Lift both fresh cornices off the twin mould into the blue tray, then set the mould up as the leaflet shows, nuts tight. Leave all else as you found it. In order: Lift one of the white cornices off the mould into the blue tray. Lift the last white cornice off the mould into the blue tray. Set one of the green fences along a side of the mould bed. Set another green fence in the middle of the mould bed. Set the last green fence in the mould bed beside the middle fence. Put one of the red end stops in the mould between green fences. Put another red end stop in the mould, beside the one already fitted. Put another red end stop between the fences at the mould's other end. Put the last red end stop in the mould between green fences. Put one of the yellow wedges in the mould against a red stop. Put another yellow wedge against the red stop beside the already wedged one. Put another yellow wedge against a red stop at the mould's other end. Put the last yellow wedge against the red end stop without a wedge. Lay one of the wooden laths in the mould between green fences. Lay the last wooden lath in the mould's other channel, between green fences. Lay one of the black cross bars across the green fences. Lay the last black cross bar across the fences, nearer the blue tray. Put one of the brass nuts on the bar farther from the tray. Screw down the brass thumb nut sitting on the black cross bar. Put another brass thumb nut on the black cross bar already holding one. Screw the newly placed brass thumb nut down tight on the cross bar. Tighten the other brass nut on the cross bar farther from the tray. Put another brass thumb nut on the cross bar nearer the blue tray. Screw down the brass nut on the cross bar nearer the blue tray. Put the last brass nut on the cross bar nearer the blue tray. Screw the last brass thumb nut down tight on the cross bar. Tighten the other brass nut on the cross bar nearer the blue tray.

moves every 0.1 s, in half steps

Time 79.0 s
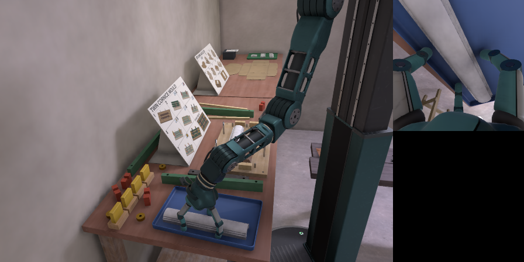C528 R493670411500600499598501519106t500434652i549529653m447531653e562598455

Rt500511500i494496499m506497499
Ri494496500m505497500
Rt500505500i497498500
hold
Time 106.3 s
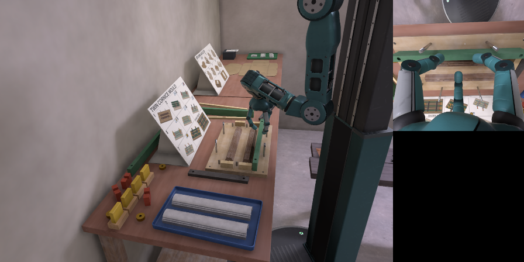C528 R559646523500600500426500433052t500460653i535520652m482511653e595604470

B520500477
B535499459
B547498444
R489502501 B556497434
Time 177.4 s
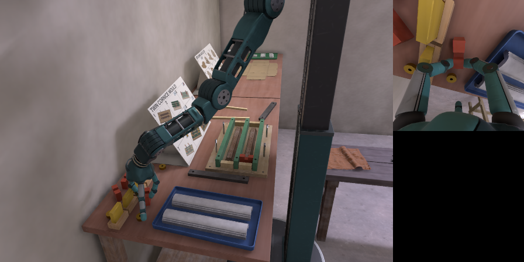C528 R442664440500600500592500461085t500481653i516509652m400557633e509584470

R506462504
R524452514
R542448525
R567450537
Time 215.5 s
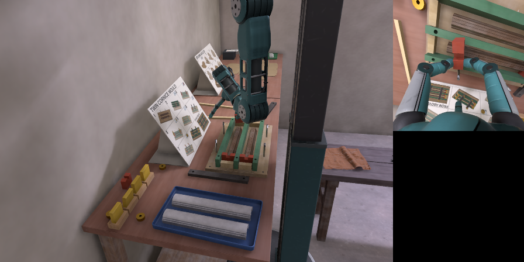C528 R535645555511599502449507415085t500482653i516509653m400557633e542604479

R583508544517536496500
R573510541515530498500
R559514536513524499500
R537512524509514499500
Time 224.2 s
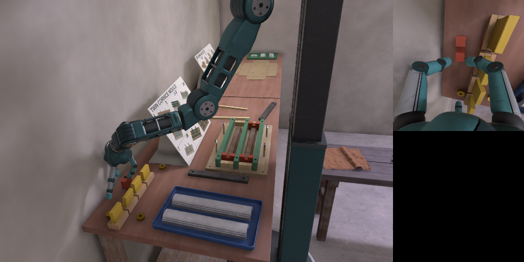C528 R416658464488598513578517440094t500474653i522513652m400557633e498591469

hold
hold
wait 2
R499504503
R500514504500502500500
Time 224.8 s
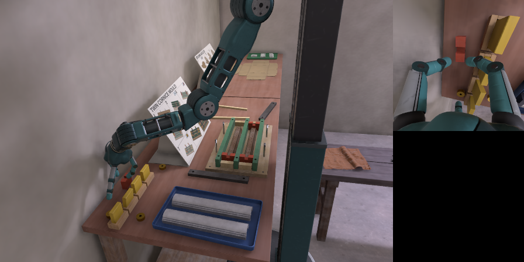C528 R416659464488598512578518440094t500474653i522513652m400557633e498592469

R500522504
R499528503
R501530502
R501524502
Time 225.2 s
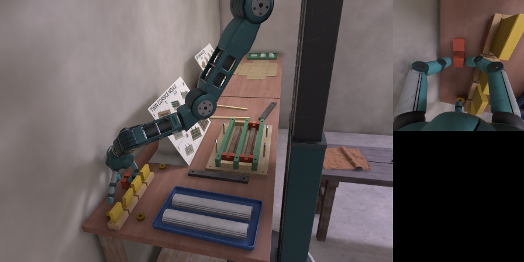C528 R416664465488598513577517439094t500474653i522513652m400557633e496591468

R500512500
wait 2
R500500500
hold
Rt500508500i493496500
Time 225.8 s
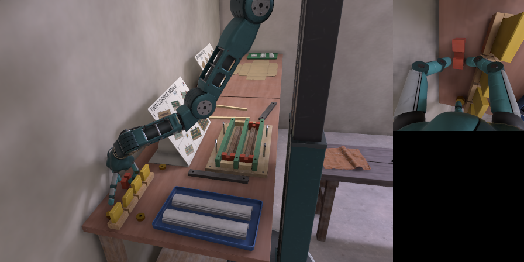C528 R416665465488598513577518439094t500475653i522513652m400557633e496590468

hold
hold
hold
Rt500504499i495497499
Rt500505498i494496498
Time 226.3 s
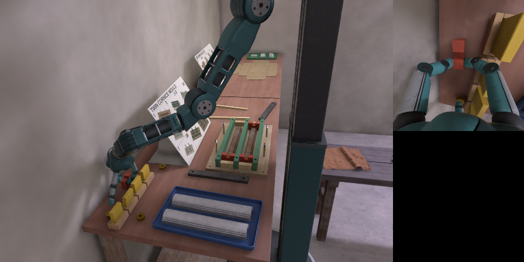C528 R416665465488598513577518439086t500481653i517510653m400557633e496590468

Rt500506497i492495497
Rt500506496i491495496
Rt500506496i490494495
Rt500506497i489494494
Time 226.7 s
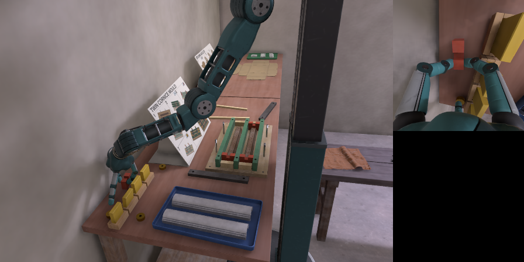C528 R416665465488598513577518439085t500482652i517510653m400557633e496590468

hold
hold
R500496500
R500488500
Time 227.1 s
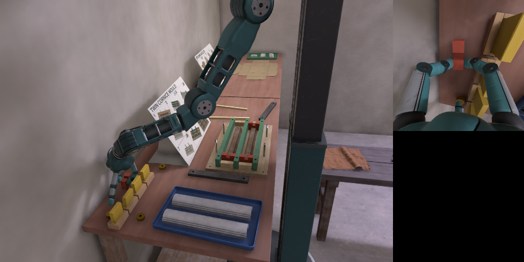C528 R416665465488598513577518439085t500482652i516509653m400557633e496590468

R503472501
R507456503499502498500
R519440507496508498500
R535430511493514497500
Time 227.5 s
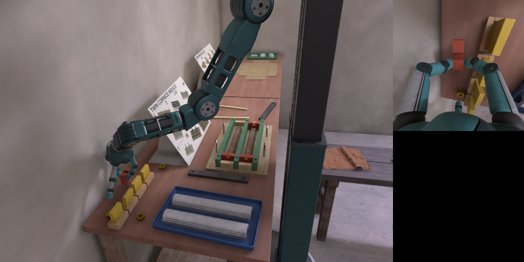C528 R417659465488599512577517438085t500482652i516509653m400557633e499593470

R561434518491522496500
R579444523488528496500
R595464527487532494500
R606480529489532490500
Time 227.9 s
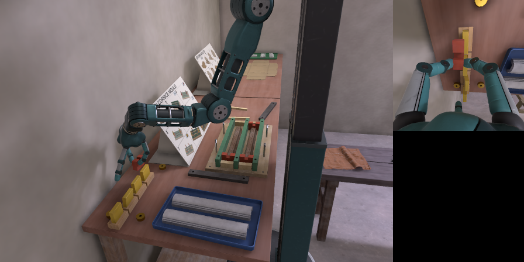C528 R433645469492600505563509423085t500482652i516509653m400557633e510599474

R611492533491532489500
R611496536492530488500
R610496542494526487500
R605496549497524488500
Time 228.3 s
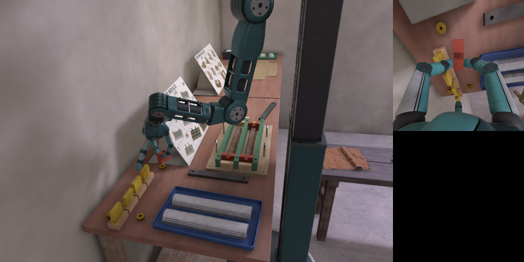C528 R453644475499600500549501413085t500482652i516509653m400557633e525603480

R600496560499524487500
R594496570500526488500
R587494577500526488500
R580494584502526489500
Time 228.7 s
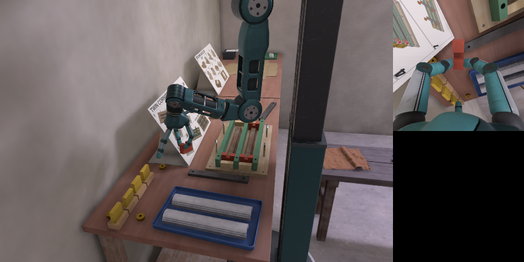C528 R476642490507600498530496405085t500482652i516509653m400557633e539605484

R574494590504528491500
R571494592505532492500
R568494596506534491500
R565496598507534493500
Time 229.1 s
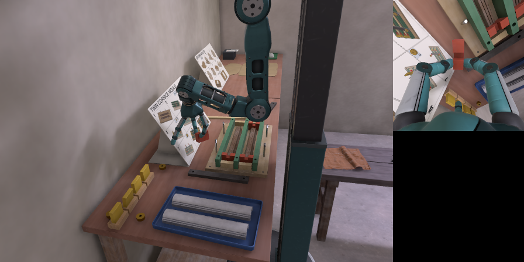C528 R491641509512599497508496400085t500482652i516509653m400557633e547604483

R563498600508536495500
R563500600510538494500
R563502600510538494500
R561502599510538494500
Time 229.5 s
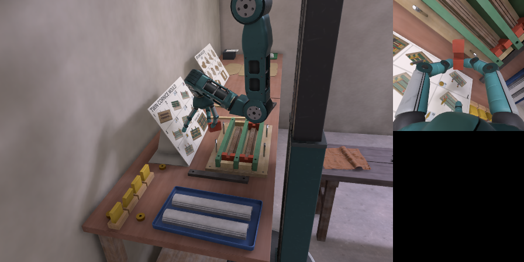C528 R503640526515599498485500401085t500482652i516509653m400557633e546604481

R561502596513540494500
R561502596513540494500
R562502593513540494500
R564502592513538494500
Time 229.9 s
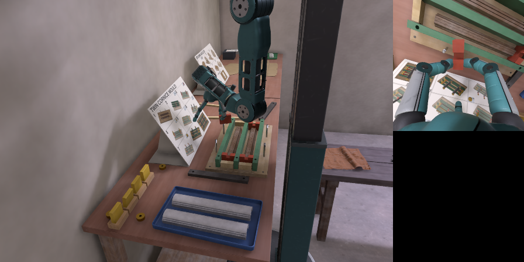C528 R517641548518598500455508411085t500482652i516509653m400557633e540605484

R565510591513538494500
R565520587511538495500
R557530575510532496500
R548536560507526496500
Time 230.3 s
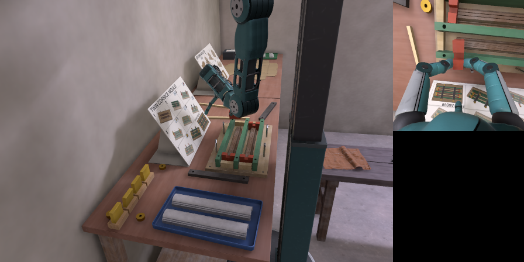C528 R530645565521598501434515426085t500482652i516509653m400557633e536604493

R529530538505516497500
R515518519
R504508507502502499500
hold
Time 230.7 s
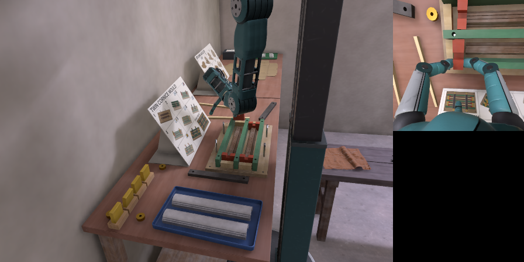C528 R535649570522598501429517432085t500482652i516509653m400557633e535604497

R498500501502500499500
hold
hold
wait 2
R501500497499498498500
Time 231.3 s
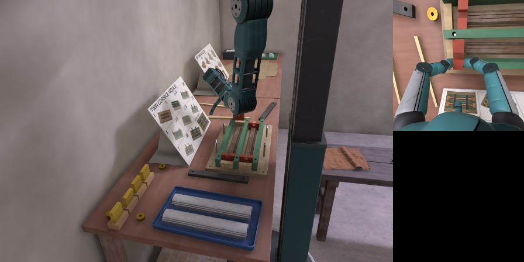C528 R535649570523597502429518432085t500482652i516509653m400557633e535604497

R498504497498498497500
R498506497498496494500
R499508498
R499508498498498497500
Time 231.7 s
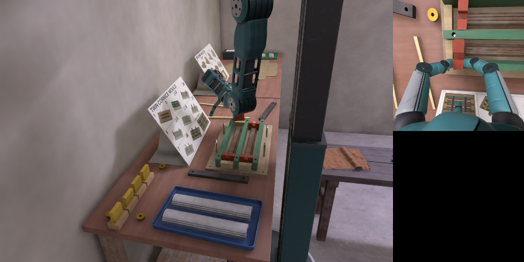C528 R535650570526597502431519430085t500482652i516509653m400557633e535604496

R497508499
R497508499
R498508501501500502500
R498506501
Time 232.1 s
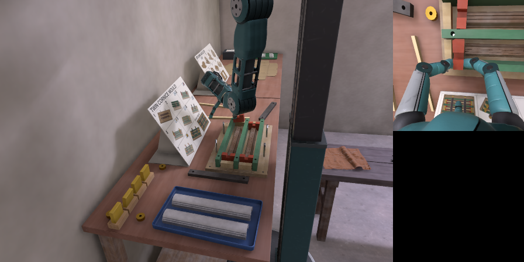C528 R534652569526596501431519430085t500482652i516509653m400557633e535604497

R500504500500500504500
R502506499503500508500
R503508498504500510500
R505508497504500510500
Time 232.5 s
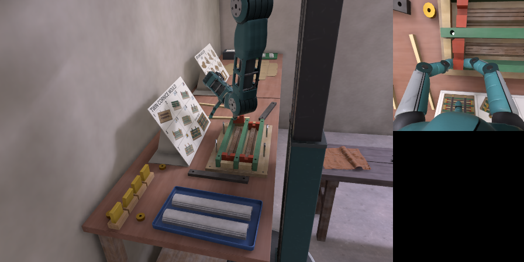C528 R534653569522597502431518430085t500482652i516509653m400557633e536604495

R506512498504500510500
R506518498503500508500
R502524499
R501528497
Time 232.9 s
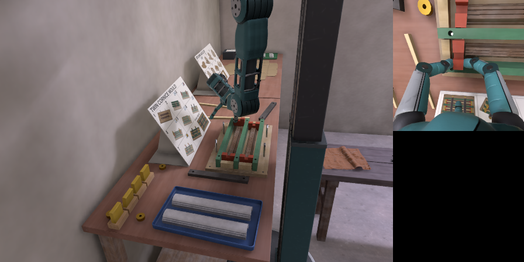C528 R535657569516599504430515430085t500482652i516509653m400557633e537604493

R500524496500500500500
R500518496
R499510498
hold
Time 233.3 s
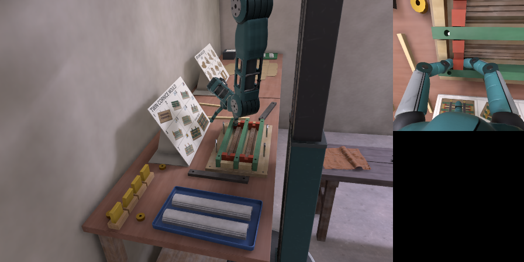C528 R535661569516599504430514430085t500482652i516509653m400557633e537604492

R500502500
hold
R500500500
hold
Rt500492500i506504500
Rt500487500i510505500
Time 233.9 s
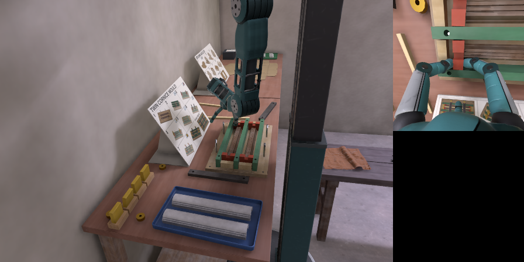C528 R535661569516599504430515430086t500480652i516509652m400557633e537604492

Rt500486499i509505499
Rt500493500i507504500
Rt500502500i501500500
Rt500506501i498499501
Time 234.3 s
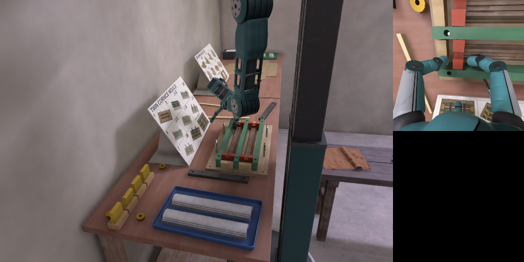C528 R535661569516599504430515430100t500469652i525514652m400557633e537604492

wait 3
Rt500501500
hold
hold
R500496500
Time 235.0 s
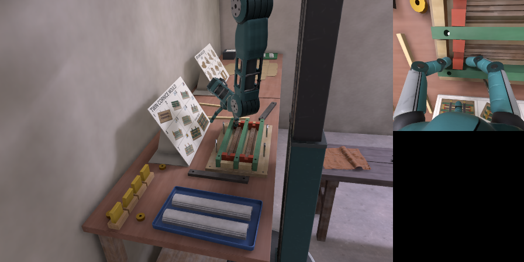C528 R535661569516599504430515430094t500475652i522513653m400557633e537604492

R500490500
R500478500
R500468500
R500462500
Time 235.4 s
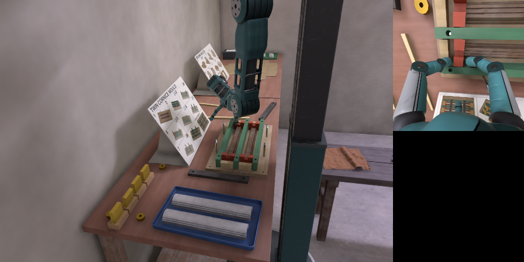C528 R535658569516599504430515430094t500475652i522513653m400557633e537604492

R500464500
R500474500
R500484500
hold
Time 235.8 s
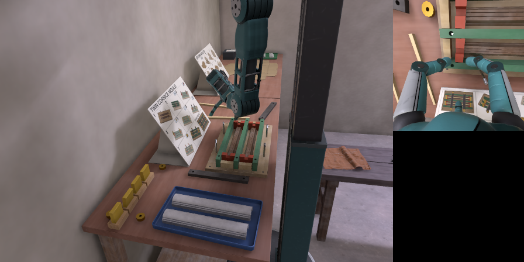C528 R535651569516599504430515430094t500475652i522513653m400557633e537604493

hold
hold
R497498492498498501500t500495500i504502500m531482519
R494494480494496502500m536479519
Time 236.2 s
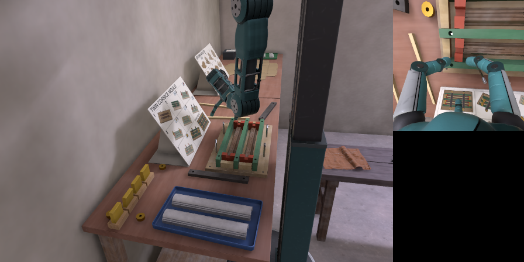C528 R535651568516599503430514430087t500472652i524514653m413550643e537604493

R485488458490492504500m533481515
R474482433487486506500m519489505
R462480415485480507500m513493501
R454482409485476507500m511493500
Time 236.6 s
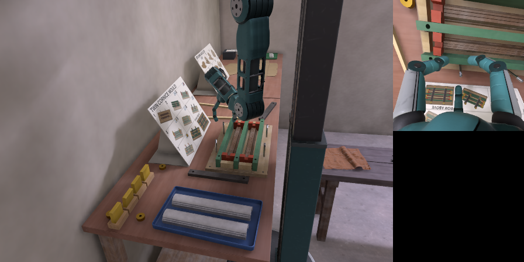C528 R530648556513599497436506423070t500470652i526515653m439535652e540605486

R446482408487472509500m510494500
R442484409489470509500m511494500
R438486409492470510500m511494500
R436488410493468512500m511494500
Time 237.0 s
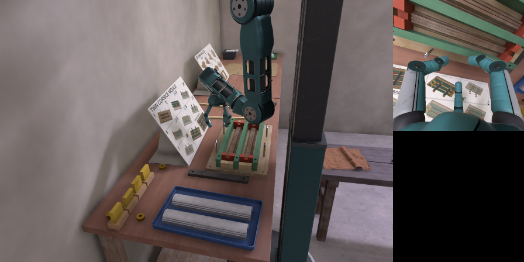C528 R516644534508599492456497410059t500470652i526515653m454527652e547604477

R433488413495466510500m511494500
R431490414498466511500m510494500
R429494415498466511500m510494500
R427496416499466510500m510494500
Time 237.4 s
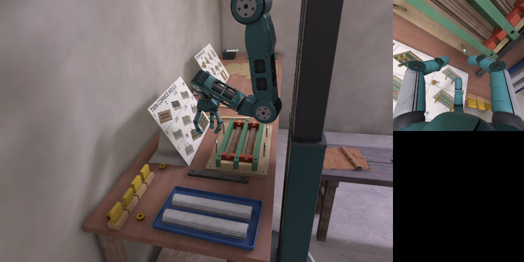C528 R502642517503600492480493402050t500470652i526515653m466520652e554603477

R427500416502466511500i499500499m504498500
R426502414503466512500t500507498i491495497m506496498
R426504414505466511500t500500501i501500500m502499500
R425506415506466510500t500499500m504498500
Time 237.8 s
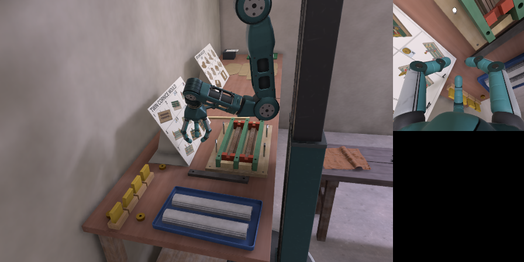C528 R490642501499600496501496400040t500473652i522513651m471517651e554604484

R425508415506468510500
R425512415509470511500
R427516416509474511500
R429520415511476510500
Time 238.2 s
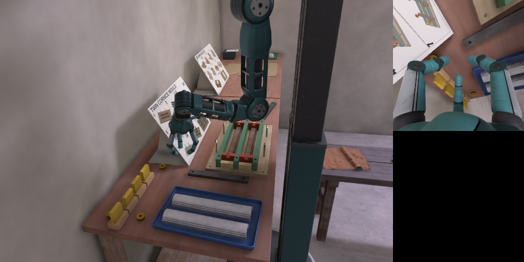C528 R474645484492600502523504403045t500470652i526515652m473515652e544605485

R427524419511482510500
R425524422510490508500
R420520430
R413516437500502500500
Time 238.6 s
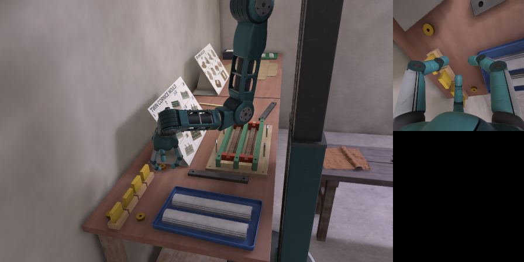C528 R459650468487599509531512406045t500470652i526515653m473515652e529604478

R403510452494506494500
R398506463491508489500
R401504475489508486500
R412504485490506485500
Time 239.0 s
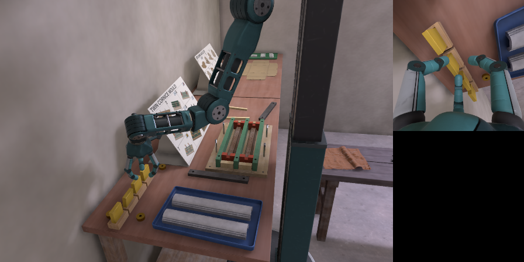C528 R439651460494600504527505404045t500470652i526515653m473515652e506596468

R439502494491504489500
R467500497494502494500
R488500500
hold
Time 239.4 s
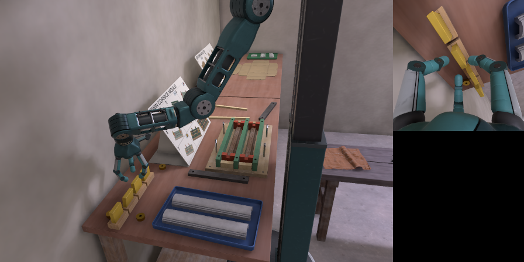C528 R430652459500600500525500403045t500470652i526515653m473515652e495589466

hold
hold
R500502500
hold
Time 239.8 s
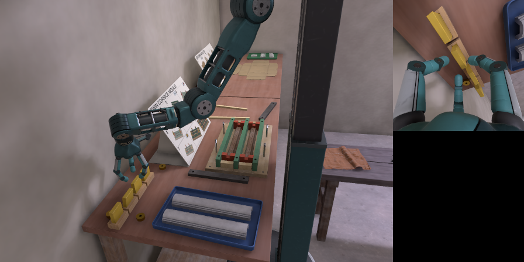C528 R430652459500600500525500403045t500470652i526515653m473515652e495589466

hold
hold
R500502500
R500508500
R500516500
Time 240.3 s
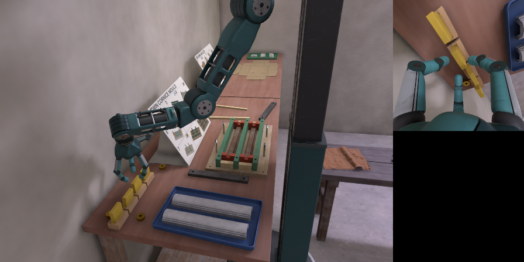C528 R430652459500600500525500403045t500470652i526515653m473515652e495589466

R501524502
R501528502
R501526502
R500518500
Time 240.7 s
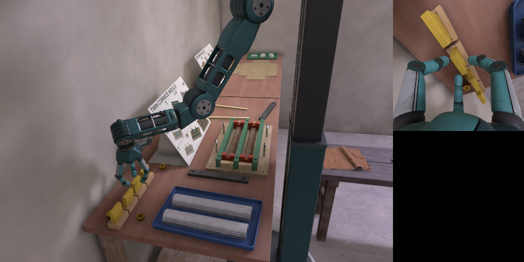C528 R430658459500600500525500403045t500470652i526515653m473515652e495589466

R498510501
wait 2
R500500500
hold
Rt500509500i491495500m510494500
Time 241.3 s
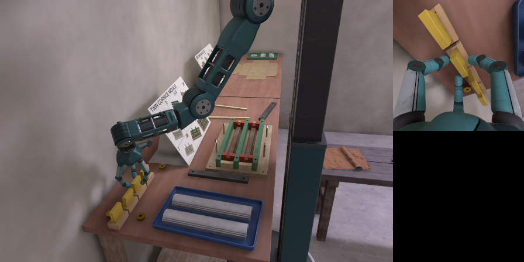C528 R430659459500600500525500403044t500470652i526515653m473515652e494589466

Rt500511500i492495501
Ri491495501m508495500
Rt500504500i491495499
Ri493496499
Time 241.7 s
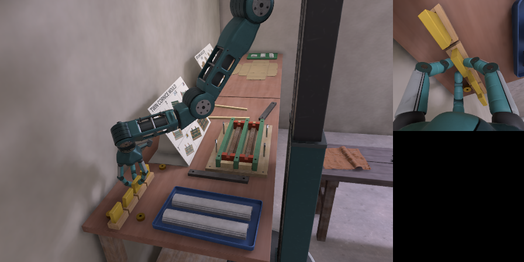C528 R430659459500600500525500403023t500480652i516509653m482510652e494589466

hold
Ri493496498m501499500
Rt500501501i490494497
Ri487493496m502499501
Ri486492494m503498500
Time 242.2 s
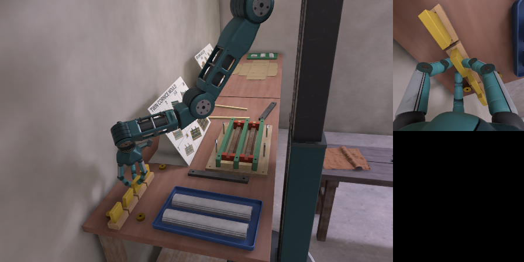C528 R430659459500600500525500403022t500480653i514508654m482510653e494589466

Rt500502499i485491492m504498499
Rm505497498
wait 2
R500498500
R500492500
R500478500
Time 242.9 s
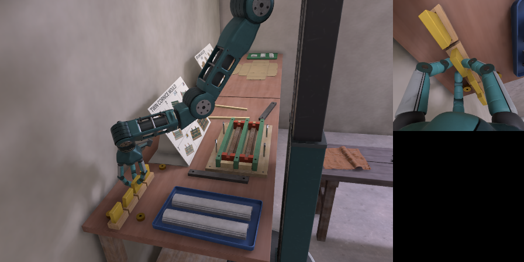C528 R430658459500600500525500403021t500480653i514508654m482510653e495589466

R500466500
R500458500
R500454500
R500452500
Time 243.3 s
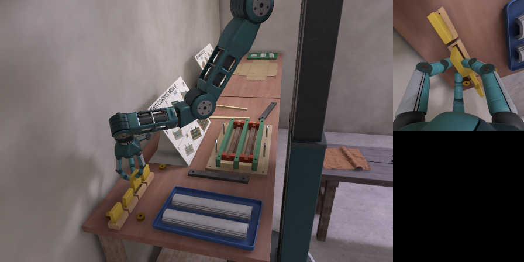C528 R430650459500600500525500403021t500480653i514508654m482510653e496590466

R503452501
R510456505
R525462513500496500500
R549474525500492500500
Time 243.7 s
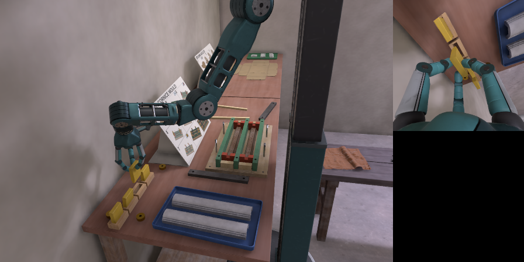C528 R431642459500600500525500403021t500480653i514508654m482510653e498591467

R574486538500490500500
R591494549498492501500
R596496555499494503500
R596496558499498503500
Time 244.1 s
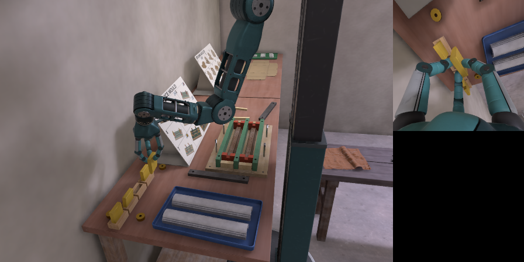C528 R447639468499600499531499405021t500480653i514508654m482510653e515600475

R594496559501504502500
R590496564500512500500
R587498570500516500500
R583496575500522500500
